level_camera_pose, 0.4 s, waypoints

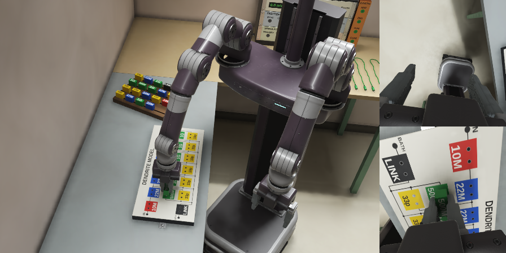R -32 1212 995, 1 100 1, -99 1 11, 18. L 281 1015 748, 0 100 0, -80 0 60, 94. Base. Camera 1270, 3 67 74, 100 -4 0
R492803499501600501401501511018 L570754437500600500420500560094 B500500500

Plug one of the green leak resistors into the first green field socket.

R492805499501600501401501511000
